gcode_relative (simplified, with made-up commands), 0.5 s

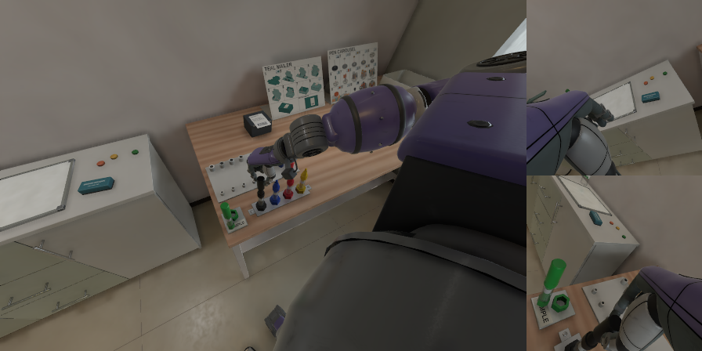R 343 -284 161, 2 0 -100, 96 27 2, 10, tips 15 29 124, 15 63 125, 7 45 63, -10 43 55. L 447 264 445, 0 0 -100, -100 0 0, 96, tips 15 12 123, 21 -106 124, 4 -106 125, -13 -107 122. Base. Head -45 50. Camera 102 -54 579, 45 -45 -77, -71 -71 0

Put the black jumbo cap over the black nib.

T1 G91 G1 X0.0 Y-0.2 Z-23.3 A0.0 B0.0 C0.0 S0.0
